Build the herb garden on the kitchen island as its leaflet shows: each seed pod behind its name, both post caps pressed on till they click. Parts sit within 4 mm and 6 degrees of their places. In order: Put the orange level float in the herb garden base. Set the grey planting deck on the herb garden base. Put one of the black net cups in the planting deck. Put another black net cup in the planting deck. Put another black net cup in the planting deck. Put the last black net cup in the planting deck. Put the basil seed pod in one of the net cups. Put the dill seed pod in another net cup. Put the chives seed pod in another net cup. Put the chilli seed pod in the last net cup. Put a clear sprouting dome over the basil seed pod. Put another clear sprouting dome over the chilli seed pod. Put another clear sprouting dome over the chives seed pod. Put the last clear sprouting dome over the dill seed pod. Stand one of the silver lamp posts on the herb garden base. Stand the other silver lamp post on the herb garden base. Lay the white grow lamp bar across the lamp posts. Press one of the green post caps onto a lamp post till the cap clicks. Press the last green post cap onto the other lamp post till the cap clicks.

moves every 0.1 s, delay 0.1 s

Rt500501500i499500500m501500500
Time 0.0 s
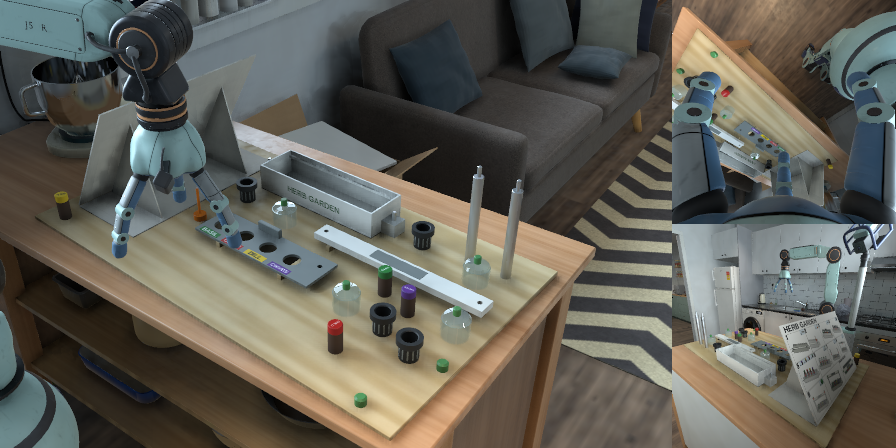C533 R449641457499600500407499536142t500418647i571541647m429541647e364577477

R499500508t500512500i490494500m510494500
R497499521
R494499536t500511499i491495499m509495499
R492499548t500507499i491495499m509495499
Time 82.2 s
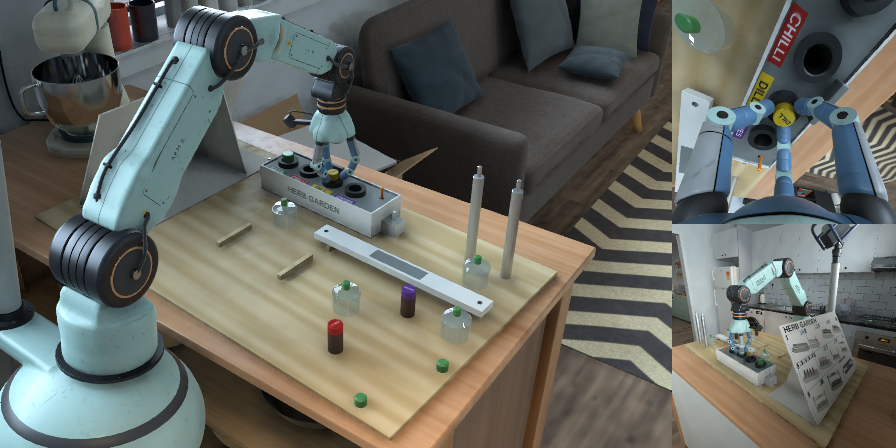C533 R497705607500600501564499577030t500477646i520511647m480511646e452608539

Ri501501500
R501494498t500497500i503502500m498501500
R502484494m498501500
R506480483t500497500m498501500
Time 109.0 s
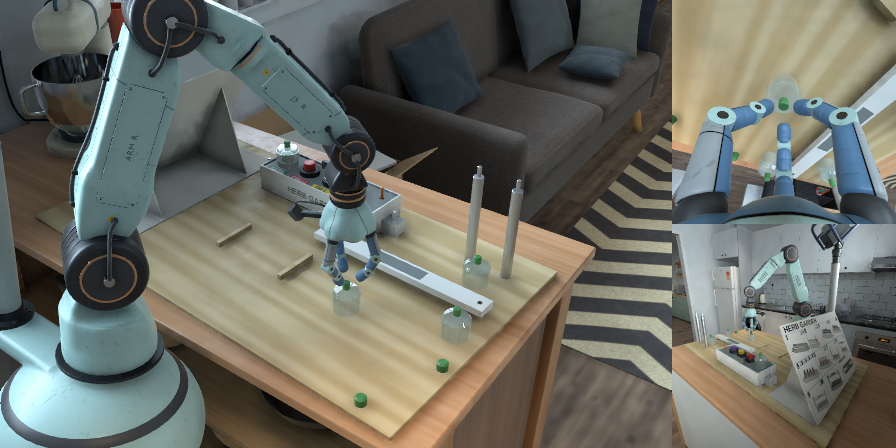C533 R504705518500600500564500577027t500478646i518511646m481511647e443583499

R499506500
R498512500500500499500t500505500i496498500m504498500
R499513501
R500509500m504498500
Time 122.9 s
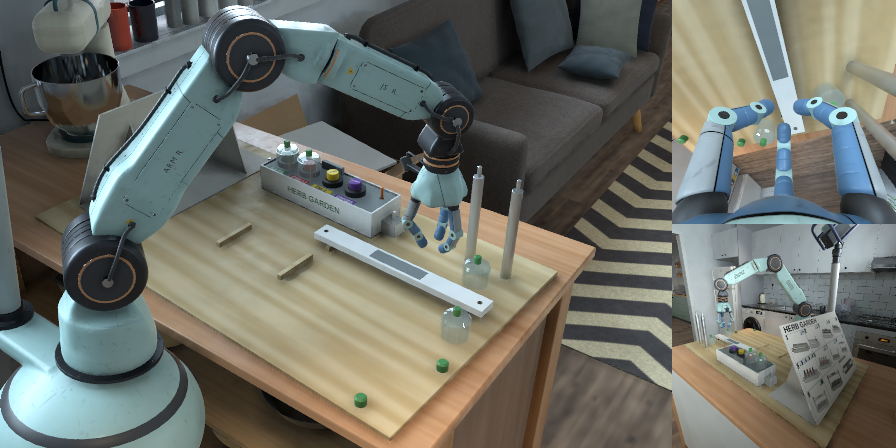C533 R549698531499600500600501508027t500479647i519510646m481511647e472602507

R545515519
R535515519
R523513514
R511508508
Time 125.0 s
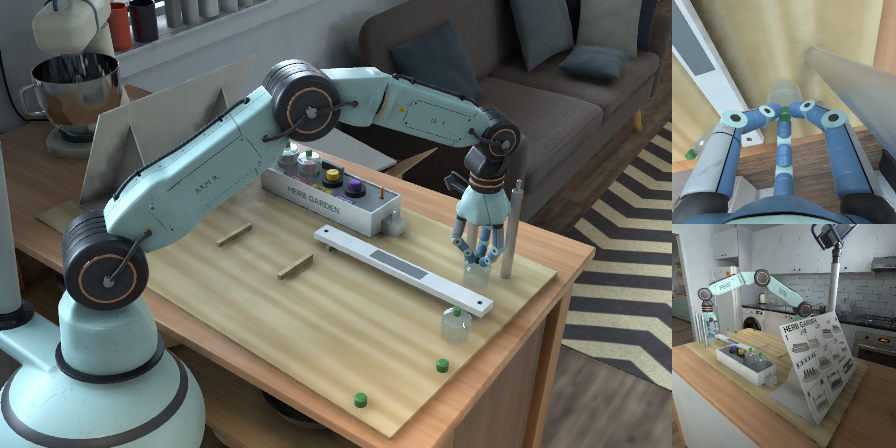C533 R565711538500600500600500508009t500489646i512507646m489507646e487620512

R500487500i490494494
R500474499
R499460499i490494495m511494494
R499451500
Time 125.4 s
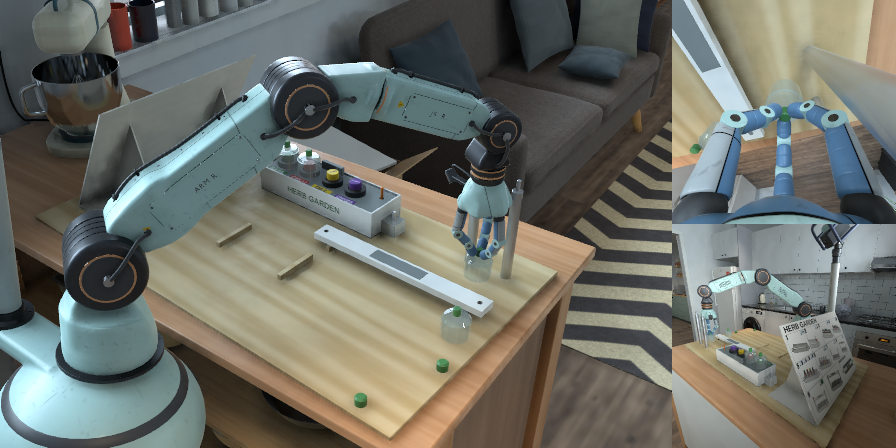C533 R565703538500600500600500508009t500489646i511507646m489506646e485617511

R497447502
R493449504500500500500
R481457512
R470471520
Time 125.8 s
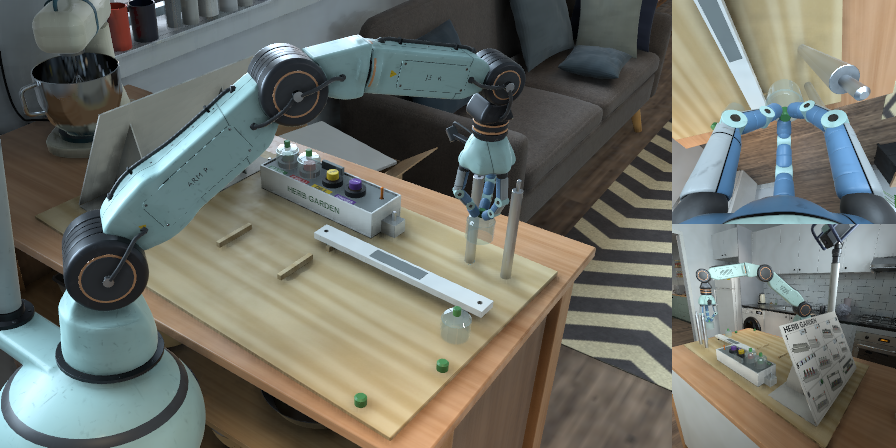C533 R563681539501600500600499508009t500489646i511507646m489507646e479610511

R461488526
R458502528
R456509530
R456511530
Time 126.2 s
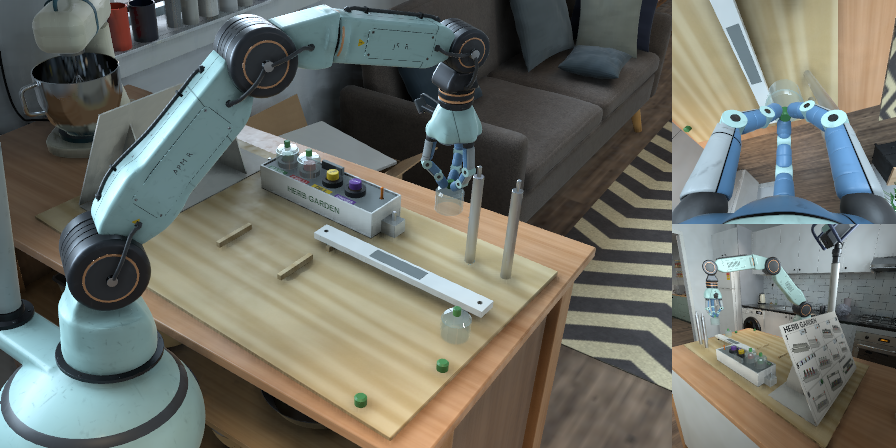C533 R546677551501600500600499508009t500489646i511507646m489507646e466599514

R459511531
R460512533501500500500
R461512536
R463511537
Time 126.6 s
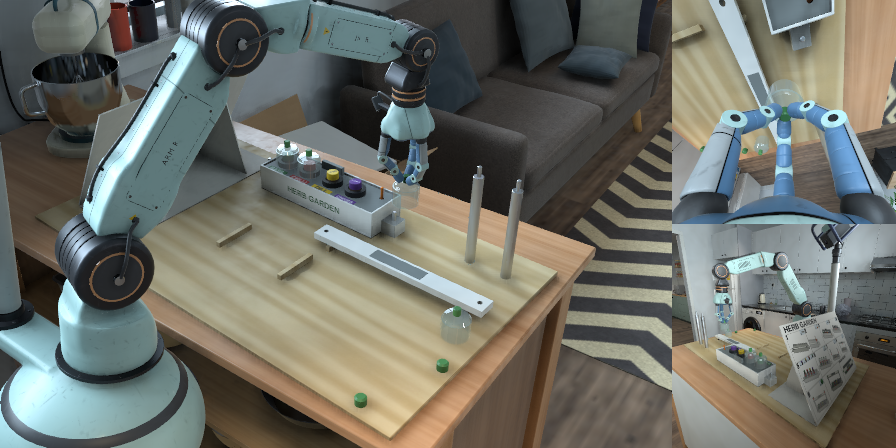C533 R528682565501600500600499508009t500489646i511507646m489507646e457595517

R466512540
R470512542
R475511545
R479511545
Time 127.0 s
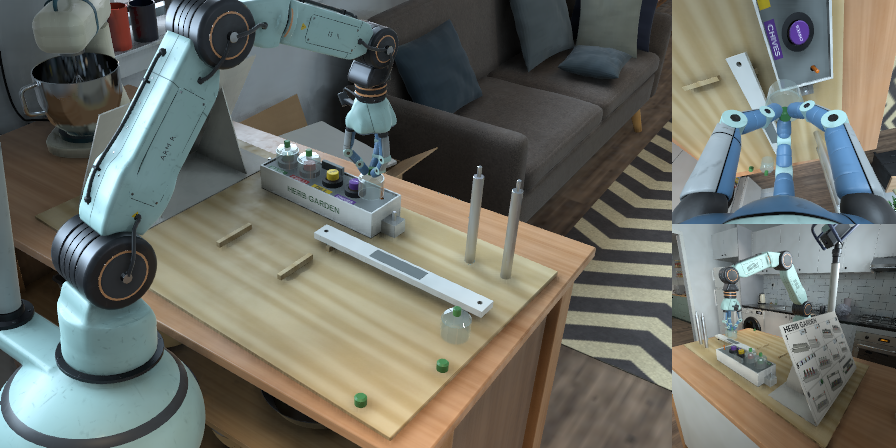C533 R514687582501600500600499508009t500489646i511507646m489507646e454598525

R486511537
R493511526
R497507513
hold
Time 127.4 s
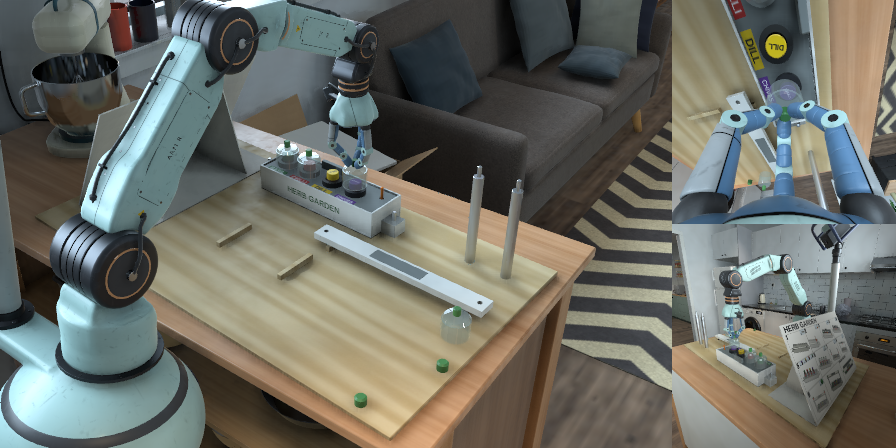C533 R508692597501600499600499508009t500489646i511507646m489507646e454603532

hold
R500499499501500500500
hold
hold
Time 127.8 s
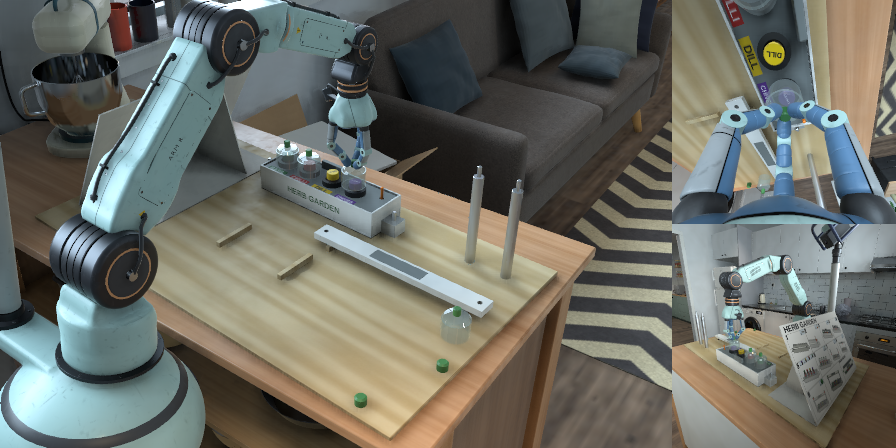C533 R508692597501600500600499508009t500489646i511507646m489507646e454603532

hold
R502503501499500500500
R503507501
R502508501499500500500
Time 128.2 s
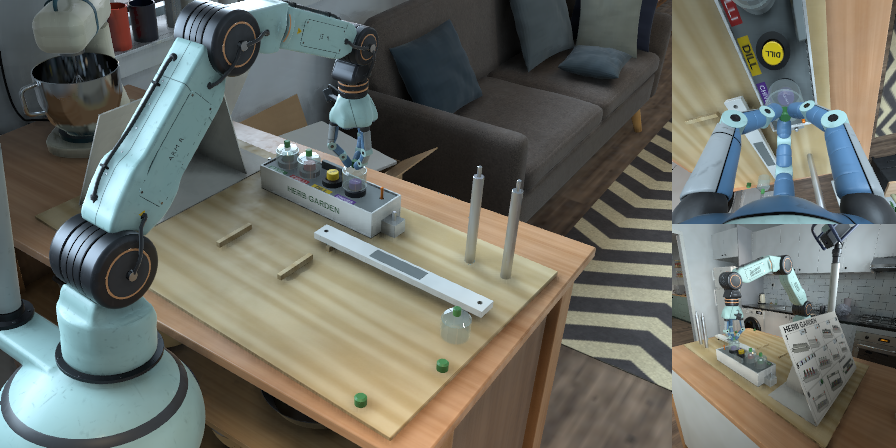C533 R509693597501600500600499508009t500489646i511507646m489507646e455604533

R501508500
R500507500
R500506500
R500504500
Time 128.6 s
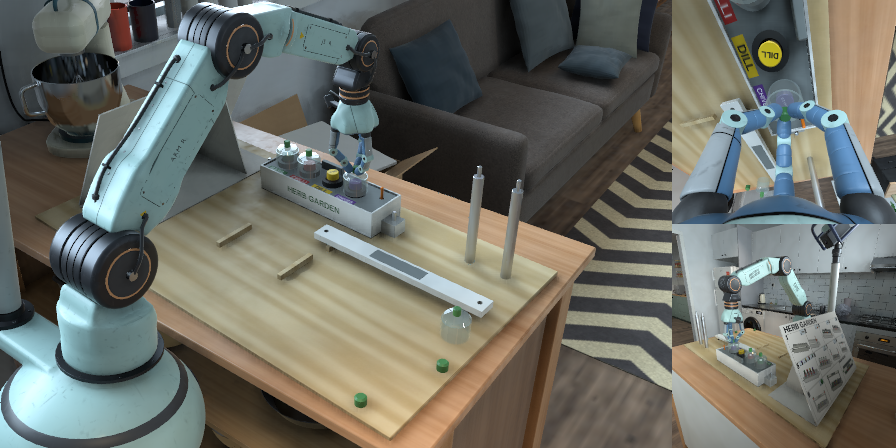C533 R509696597501600499600499508009t500489646i511507646m489507646e456605534

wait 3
Rt500504498i495497497m506497497
Rt500501500i499500500m501500500
Rt500498500i502501500m498501500
Rt500496500i504502500m496502500
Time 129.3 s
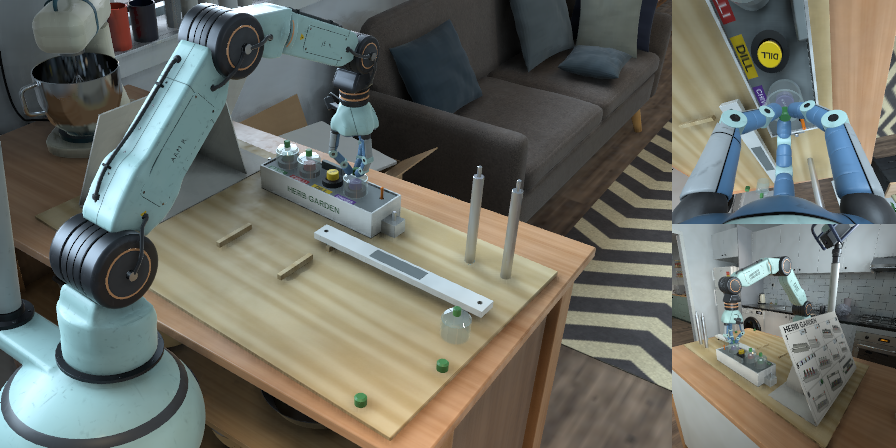C533 R509697597501600499600499508012t500488647i512508647m488507647e456605534

Rt500493500i505503500m495503500
Ri505503500
Ri502501500
Rm499500500
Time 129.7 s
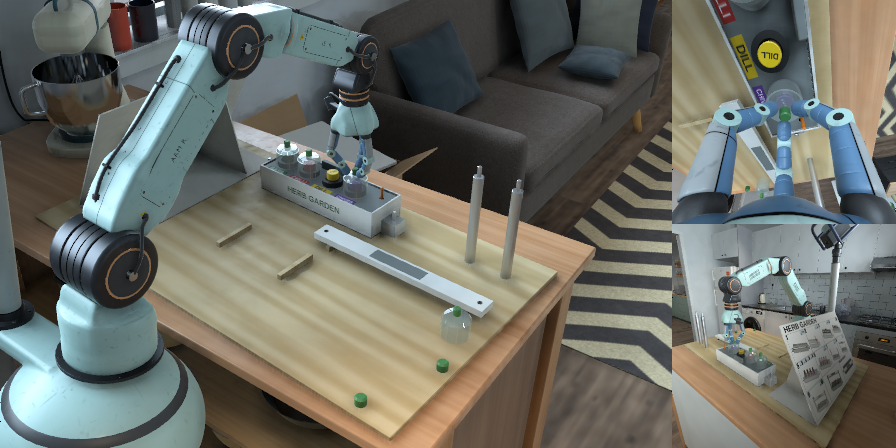C533 R509697597501600499600499508022t500482647i517510646m484510647e456605534

R502496496t500497500i501501500m498501500
R505489490
R510488477t500498500
R517494461i501500500
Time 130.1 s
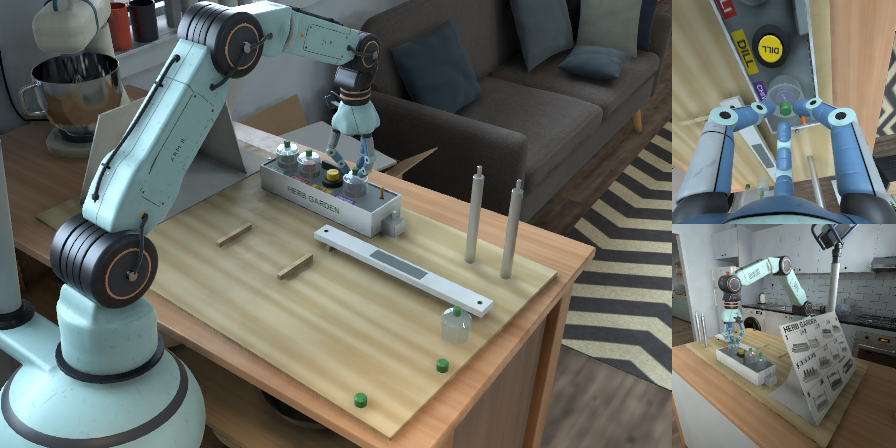C533 R510694594501600499600499508026t500479647i518511646m482511647e455602530

R521500451
R522503449
R522505448
R522505449
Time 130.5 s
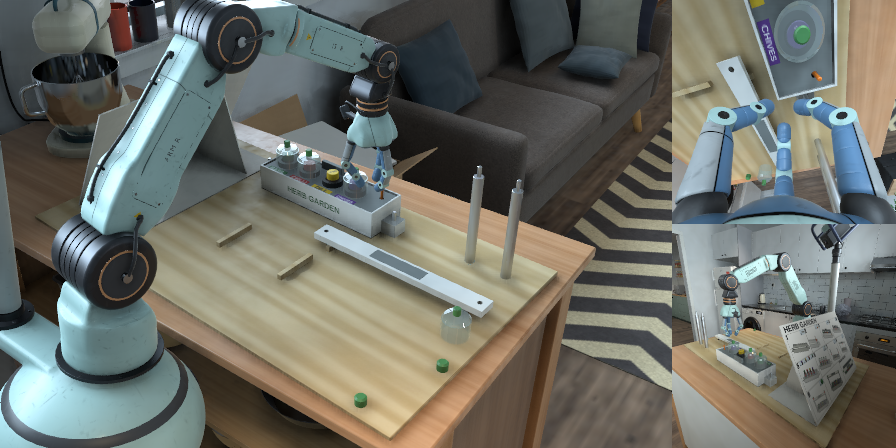C533 R520694573501600500600499508027t500479647i518511646m481511647e457597520

R522505450
R523504448
R522505449
R522505449
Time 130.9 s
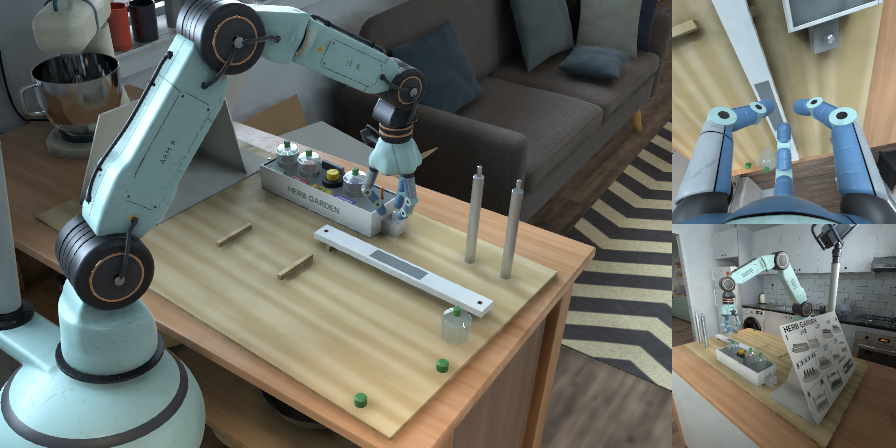C533 R529696551501600500600499508027t500479647i518511646m481511647e460595512

R522504450
R522504450
R522505449
R522505449499500500500
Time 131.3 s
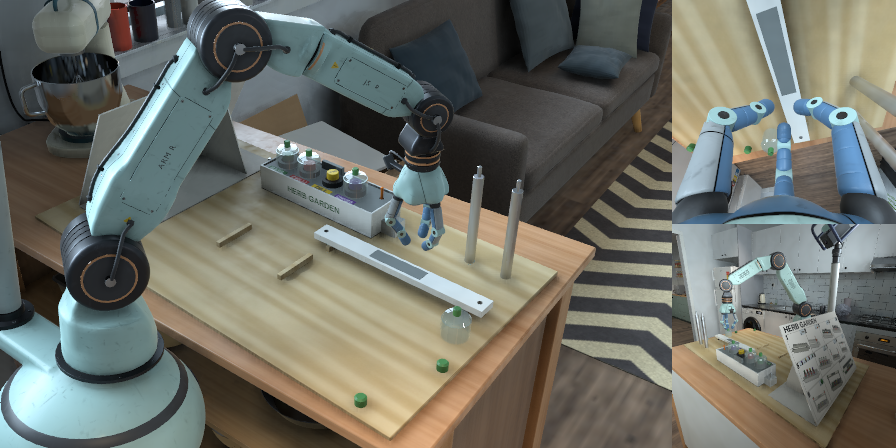C533 R539698528501600500600499508027t500479647i518511646m481511647e465595504

R522505450
R522506449
R518510457
R512515471
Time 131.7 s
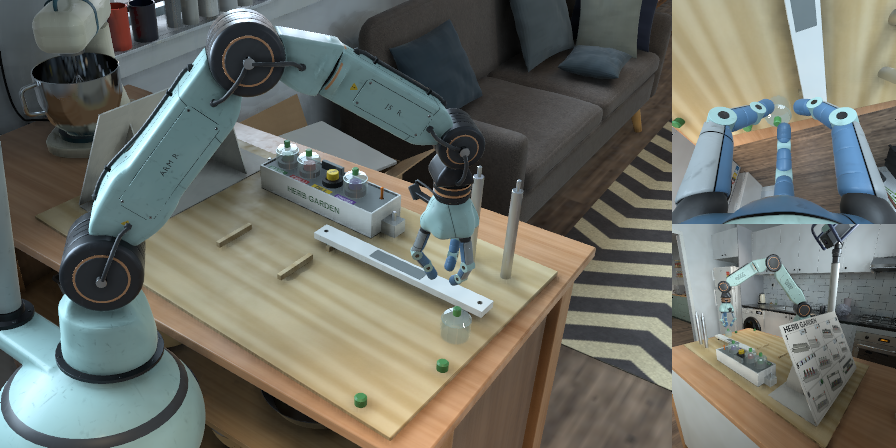C533 R548700506500600500600500508027t500479647i518511646m481511647e472598497

R507514485
R503507495
hold
R500500500500500500500
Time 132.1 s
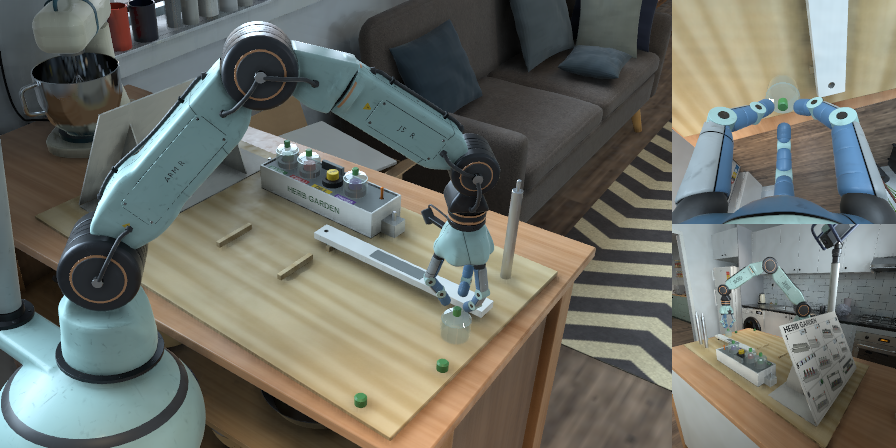C533 R551705501500600500600500508027t500479647i518511646m481511647e474600496

hold
hold
R499506500
R498512500t500505500i496498500m505497500
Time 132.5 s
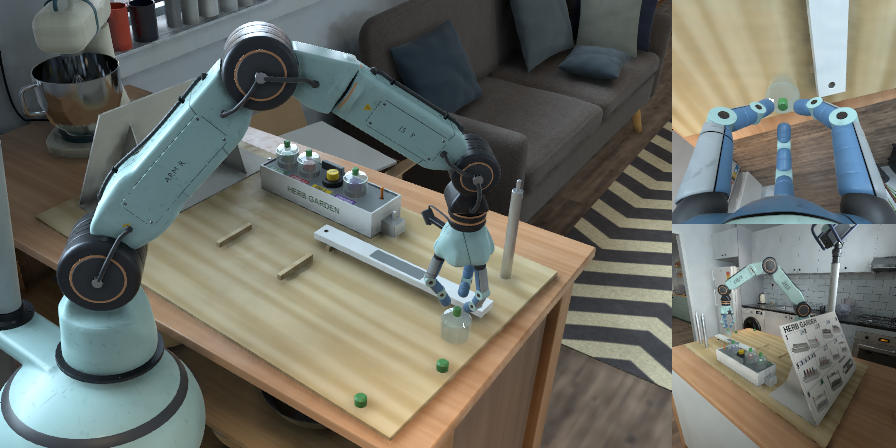C533 R551706500500600500600500508027t500479647i518511646m481511647e475600496

R499512501
R499509500t500505500i496498500m505497500
R500506500t500505500i496498500m505497499
R500502500t500505500i496498500m505497500
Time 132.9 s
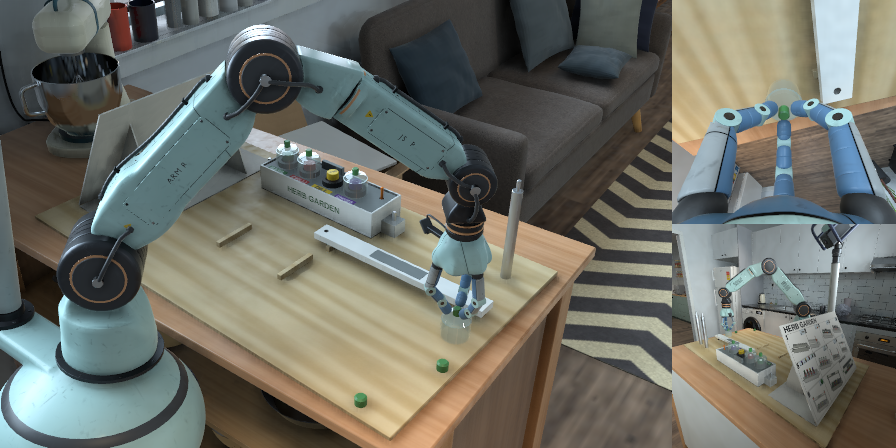C533 R551710501500600500600500509016t500484647i514508646m487508647e476601496

Rt500505500i496498500m505497500
Rt500505500i496497500m505497500
Rt500502499i498498499m503498498
Rt500505497i494496496m507496495
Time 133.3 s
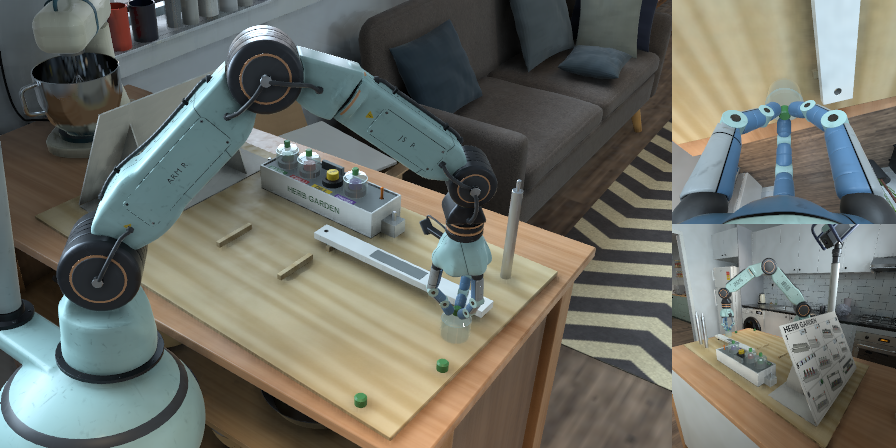C533 R550710501500600500600500508011t500487648i512507647m489506648e476601496

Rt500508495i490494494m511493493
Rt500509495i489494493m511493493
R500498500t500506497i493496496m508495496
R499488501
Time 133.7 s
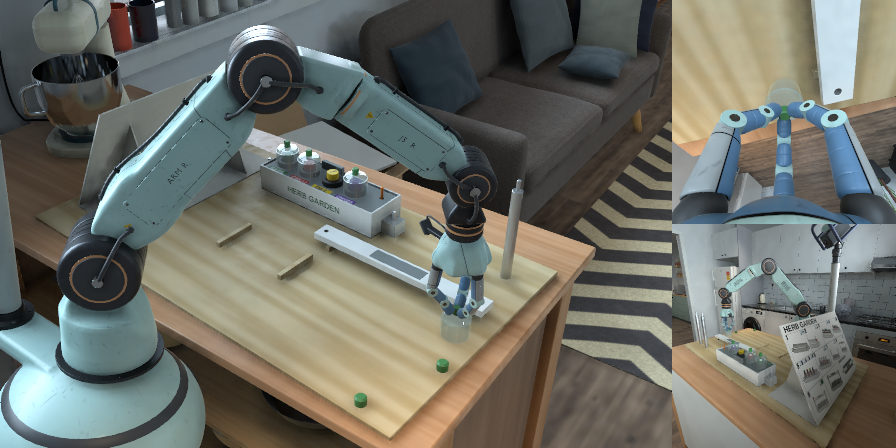C533 R550710501500600500600500509009t500488646i512506646m490506647e476601496

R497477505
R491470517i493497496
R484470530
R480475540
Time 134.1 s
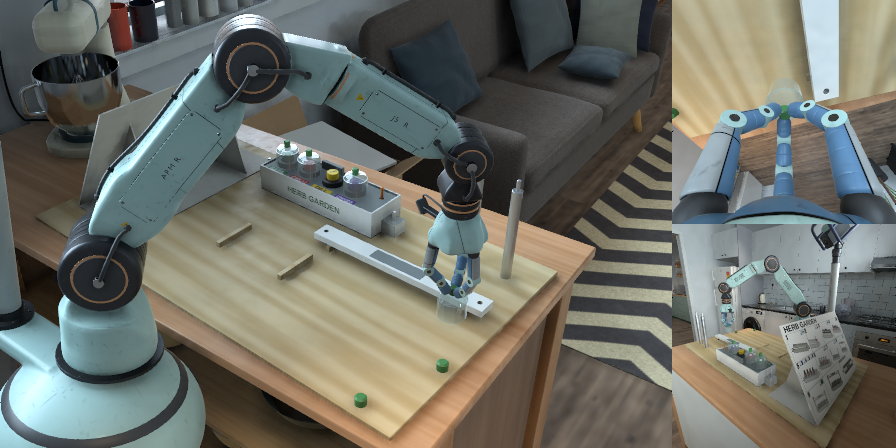C533 R547698508500600500600500508009t500488646i512507646m490506647e469596498

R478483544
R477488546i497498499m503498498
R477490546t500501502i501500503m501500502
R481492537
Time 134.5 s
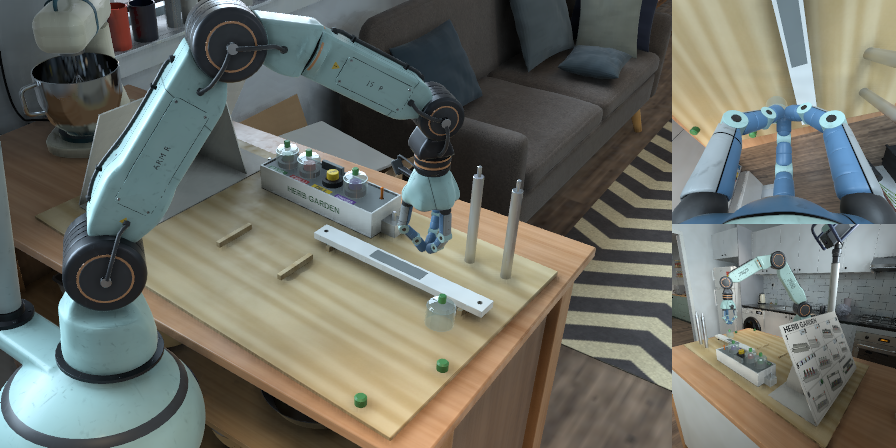C533 R537692527501600499600499508001t500491645i508505644m494504645e461592504

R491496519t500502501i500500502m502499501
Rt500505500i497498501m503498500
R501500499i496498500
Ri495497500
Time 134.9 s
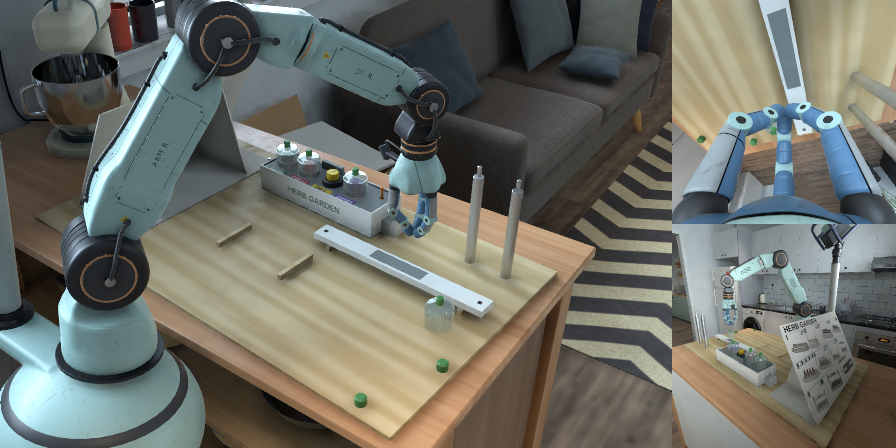C533 R535691532500600500600500508000t500493648i508505648m494505648e459592505

Rt500505497i495497497m506496496
Rt500505497i494497496m507495496
R500500500t500499498i500500497m501499497
Rt500490499i507504499m492504499
Rt500486499i511506499m488506499
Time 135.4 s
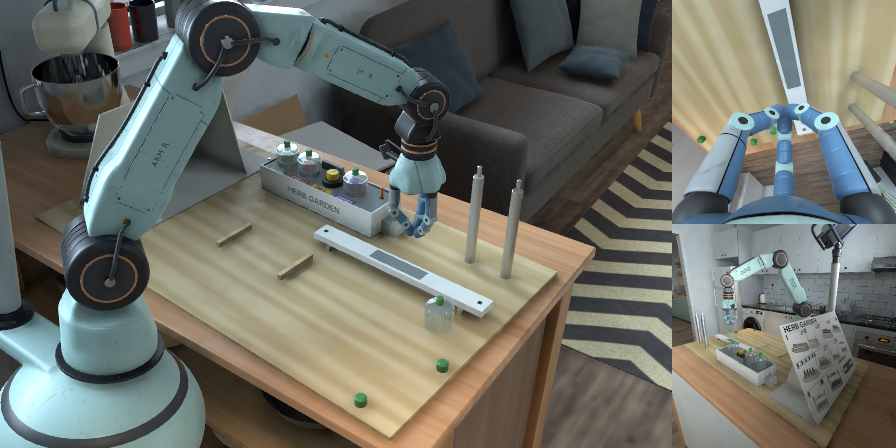C533 R534691532500600500600500508000t500492647i508504646m494504647e459592505

Rm488506500
hold
Ri503502501
hold
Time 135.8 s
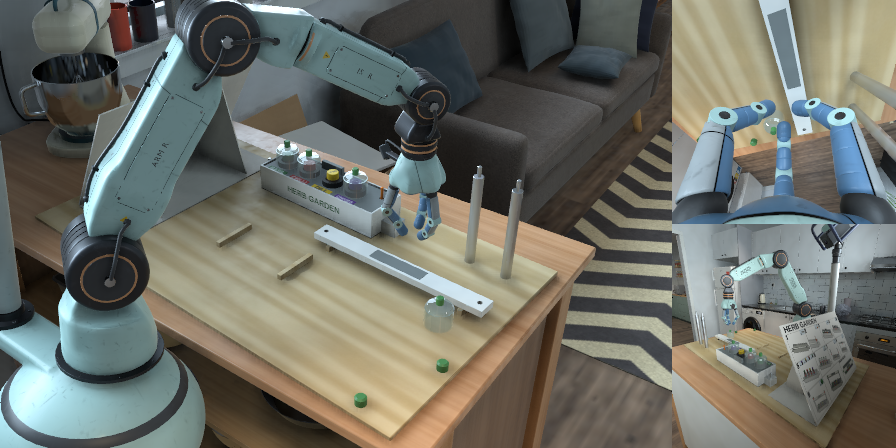C533 R534691532500600500600500509025t500479646i518510646m482510646e459592505

hold
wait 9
R503505492
R507511482
R511516473
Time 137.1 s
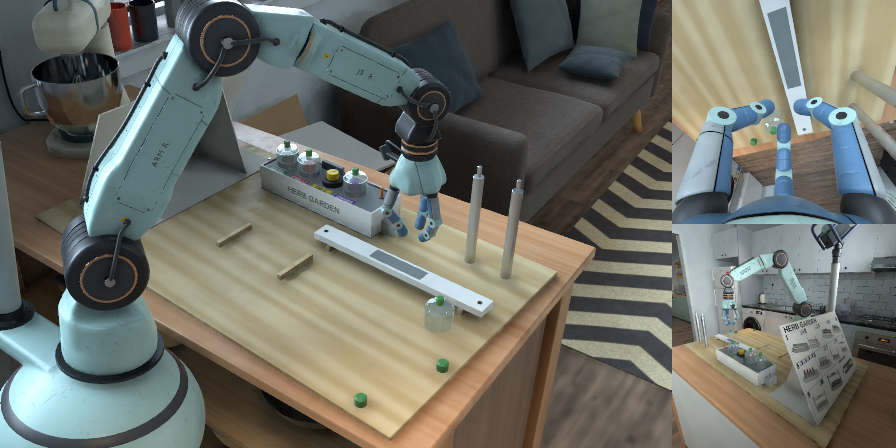C533 R535692530500600500600500509027t500479646i519511647m481511646e461592504

R514519466
R515521463
R514520465
R512517471
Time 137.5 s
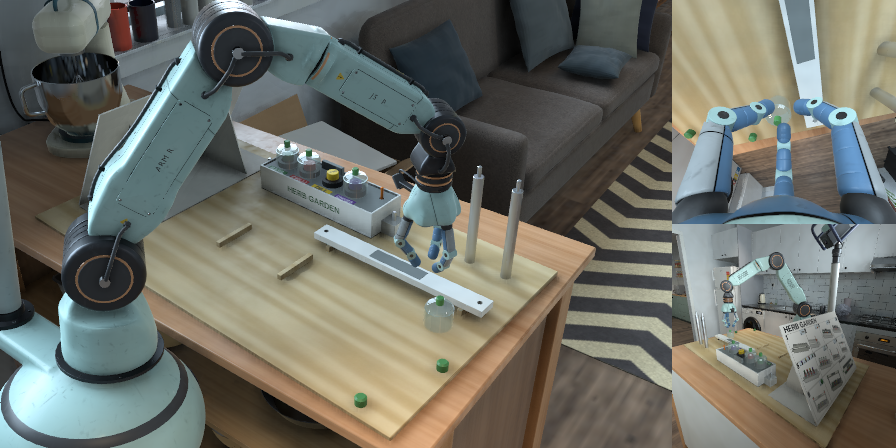C533 R541701515500600500600500508027t500479646i519511647m481511646e467596500

R508512479
R504507489
hold
R500500500
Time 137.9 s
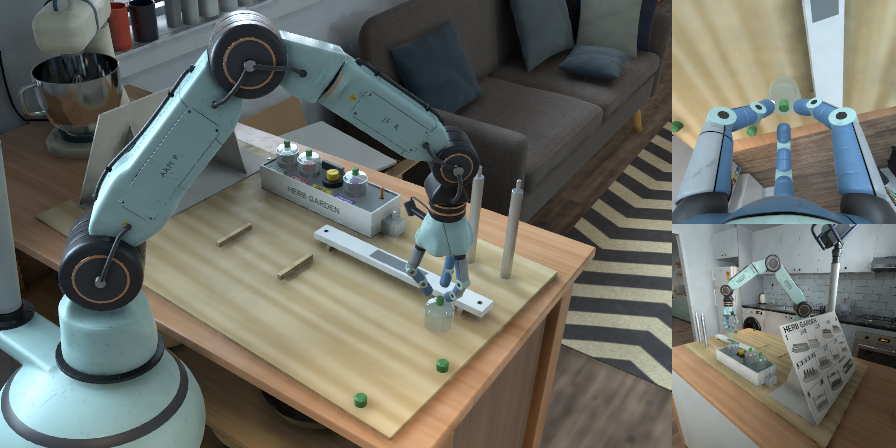C533 R544705508500600500600500509027t500479646i518511647m481511646e470597498

hold
hold
R500506500
R500511500t500504500i495497500m504498500
